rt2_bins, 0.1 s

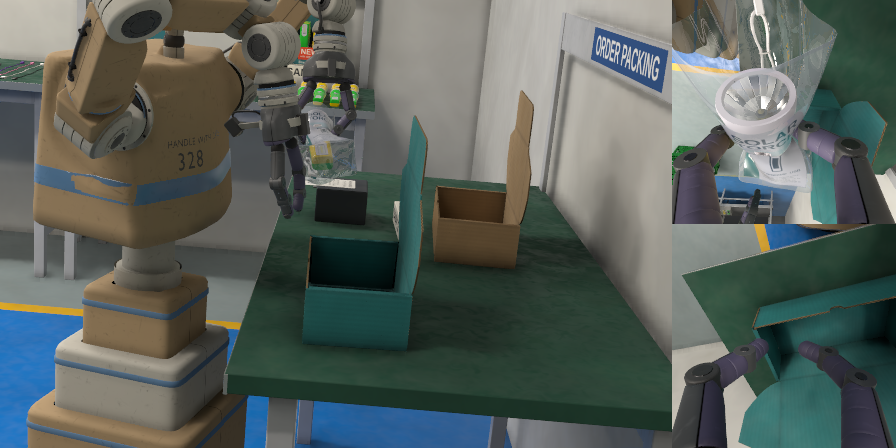R 369 -270 976, 21 0 -98, 0 100 0, 28, tips 0 -23 146, 0 21 146. L 322 37 1027, 10 -22 -97, 91 42 0, 31, tips 0 9 145, 0 -38 146. Base. Camera 832 -1681 1347, -26 93 -26, 95 29 8

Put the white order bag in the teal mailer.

0 128 128 128 128 128 128 198 128 128 128 128 128 128 128 128 128 128 128 128 222 128 128 128 128 128 128 128 127 128
